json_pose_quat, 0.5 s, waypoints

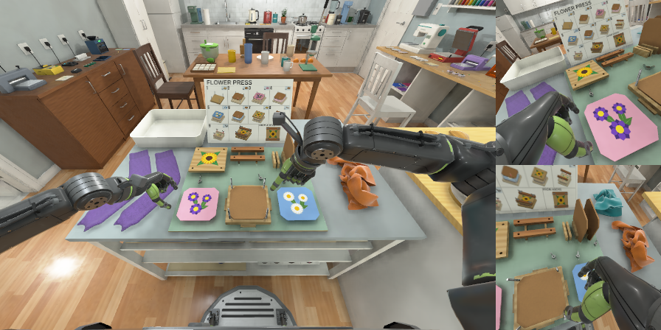R 412 -97 944, -13 47 -87, 72 -57 -41, 40, tips 15 10 125, 15 88 126, 6 43 75, -10 40 66, -21 39 59. L 416 258 867, 0 -37 -93, -100 0 0, 40, tips 15 -9 125, 15 -83 126, 6 -44 74, -10 -40 66, -21 -39 60. Base. Head 0 46. Camera 102 0 1341, 70 0 -72, 0 -100 0
{"right": {"position": [0.412, -0.097, 0.944], "rotation": [0.248, -0.884, -0.394, -0.039], "gripper": 0.040, "thumb": [0.015, 0.010, 0.125], "index": [0.015, 0.088, 0.126], "middle": [0.006, 0.043, 0.075], "ring": [-0.010, 0.040, 0.066], "little": [-0.021, 0.039, 0.059]}, "left": {"position": [0.416, 0.258, 0.867], "rotation": [0.133, 0.695, -0.693, 0.134], "gripper": 0.040, "thumb": [0.015, -0.009, 0.125], "index": [0.015, -0.083, 0.126], "middle": [0.006, -0.044, 0.074], "ring": [-0.010, -0.040, 0.066], "little": [-0.021, -0.039, 0.060]}, "base": [0.000, 0.000, 0.000], "head": [-0.001, 0.801]}

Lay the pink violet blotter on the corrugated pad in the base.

{"right": {"position": [0.415, 0.033, 0.935], "rotation": [0.112, -0.778, -0.616, -0.044], "gripper": 0.037, "thumb": [0.015, 0.011, 0.125], "index": [0.015, 0.083, 0.126]}, "left": {"position": [0.416, 0.259, 0.865], "rotation": [0.132, 0.697, -0.692, 0.133], "gripper": 0.036, "thumb": [0.015, -0.011, 0.125], "index": [0.015, -0.081, 0.126], "ring": [-0.010, -0.040, 0.067]}, "head": [0.012, 0.801]}
